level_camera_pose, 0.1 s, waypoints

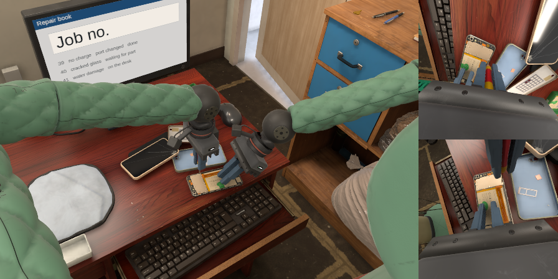R 72 803 650, -64 74 -22, -33 0 95, 13. L 5 767 669, 0 100 0, -49 0 87, 13. Base. Camera 824, 3 71 70, 100 -4 0
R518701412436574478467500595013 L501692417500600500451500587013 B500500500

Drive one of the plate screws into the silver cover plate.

R518702412437575477466500594013 L501693417500600500478500598000
